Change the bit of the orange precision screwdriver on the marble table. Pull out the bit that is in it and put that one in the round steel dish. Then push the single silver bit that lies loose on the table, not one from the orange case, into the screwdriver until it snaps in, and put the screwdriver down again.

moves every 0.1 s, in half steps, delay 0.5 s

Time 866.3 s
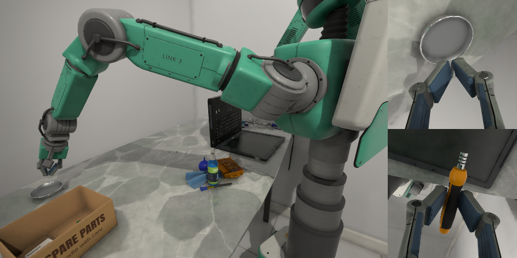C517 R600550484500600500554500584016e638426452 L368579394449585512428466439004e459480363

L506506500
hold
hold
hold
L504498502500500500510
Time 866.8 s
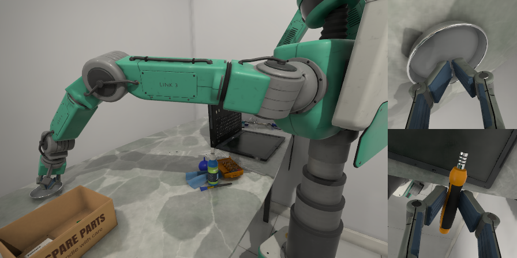C517 R600550484500600500554500584016e638426452 L361595397449585513429466439004e455499366

hold
hold
hold
hold
hold
L504496498
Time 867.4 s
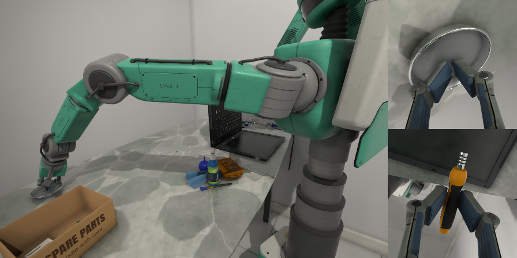C517 R600550484500600500554500584016e638426452 L361596397448585513429466439004e455500366

L504488498
L506476496
L512456494
L524438492
L540420484
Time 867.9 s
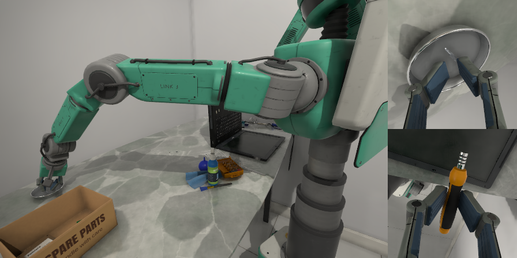C517 R600550484500600500554500584016e638426452 L361596398448585513429466439015e455500366

L558410474
L570404465
L576404461500500500496
L578404459
L576408461498500498500
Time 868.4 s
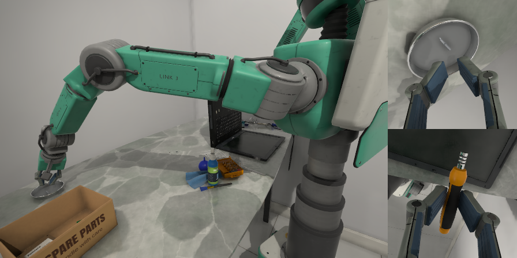C517 R600550484500600500554500584016e638426452 L364587396448585513429466439016e456492365

L570412463
L564422467
L548440474
L532460484
L516480494
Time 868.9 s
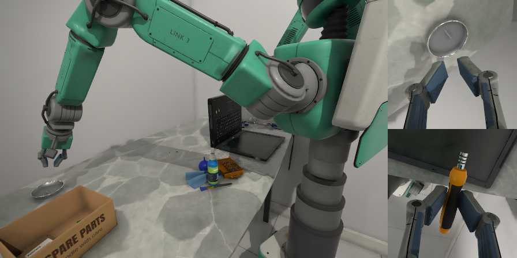C517 R600550484500600500554500584016e638426452 L382564387448584514429466439016e467462359

L506492498
hold
hold
hold
hold
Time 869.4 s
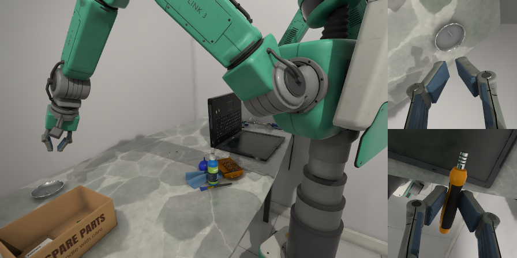C517 R600550484500600500554500584016e638426452 L394549380448585513429466439012e480445352

hold
L504494500
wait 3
B497500502
B487499508
B472498517
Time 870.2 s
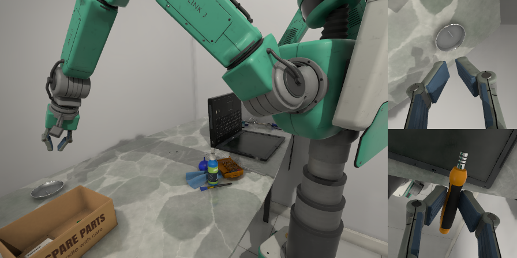C517 R600550484500600500554500584016e638426452 L394548381449585513428466439012e481444352

B458496526
B447494533
B440493537
B437493539
B439493538
B445494535
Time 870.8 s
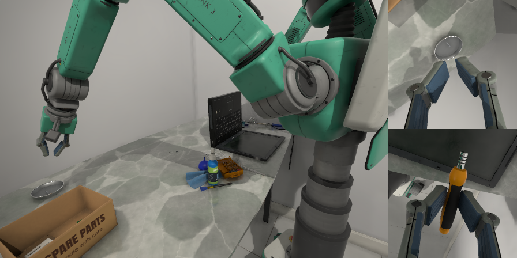C517 R601551478501600499551500586016e639426449 L398549368449585511430466437012e485444345

B454495529
B467497521
B482498511
hold
hold
